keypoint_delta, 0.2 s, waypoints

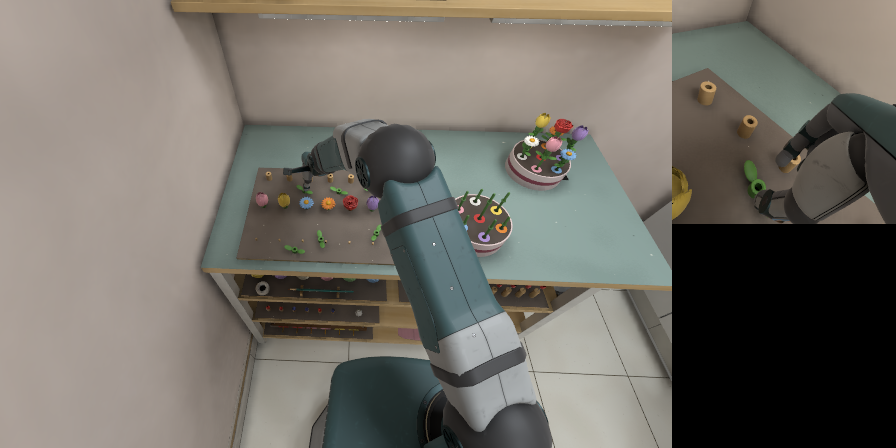R -92 736 666, -21 98 -2, -10 0 99, 16, tips 15 25 124, 15 69 126, 6 43 74. Camera 790, 0 82 57, 100 0 0

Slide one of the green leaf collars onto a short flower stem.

R495523500501501505502501496t500500501i500500500m500500500
